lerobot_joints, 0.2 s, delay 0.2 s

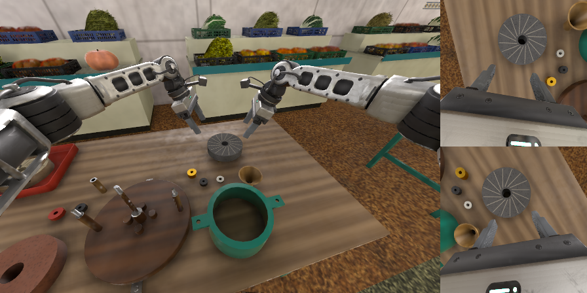R joints 94 23 -95 64 -71 69 -49, 586 -66 135, 11 39 -91, 99 -7 9, 74. L joints 90 24 -87 56 -73 78 -65, 598 112 136, 6 -40 -92, -99 6 -9, 74. Torso joints 378. Base. Head 3 41. Camera 124 5 439, 75 5 -66, 6 -100 0
{"right_j1.pos": 94.4, "right_j2.pos": 22.9, "right_j3.pos": -95.4, "right_j4.pos": 64.0, "right_j5.pos": -71.1, "right_j6.pos": 68.7, "right_j7.pos": -49.1, "right_grip.pos": 67, "left_j1.pos": 90.0, "left_j2.pos": 24.5, "left_j3.pos": -86.5, "left_j4.pos": 55.8, "left_j5.pos": -73.5, "left_j6.pos": 77.8, "left_j7.pos": -64.9, "left_grip.pos": 68, "t1.pos": 378.0, "forward.pos": 0.0, "left.pos": 0.0, "turn_left.pos": 0.0, "pan.pos": 3.5, "tilt.pos": 41.2}

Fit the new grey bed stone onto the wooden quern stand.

{"right_j1.pos": 89.7, "right_j2.pos": 25.1, "right_j3.pos": -96.9, "right_j4.pos": 67.0, "right_j5.pos": -73.8, "right_j6.pos": 63.6, "right_j7.pos": -49.1, "right_grip.pos": 67, "left_j1.pos": 85.1, "left_j2.pos": 24.4, "left_j3.pos": -87.6, "left_j4.pos": 57.6, "left_j5.pos": -75.4, "left_j6.pos": 72.7, "left_j7.pos": -65.2, "left_grip.pos": 68, "t1.pos": 378.0, "forward.pos": -0.3, "left.pos": 0.0, "turn_left.pos": 0.0, "pan.pos": 3.5, "tilt.pos": 41.2}
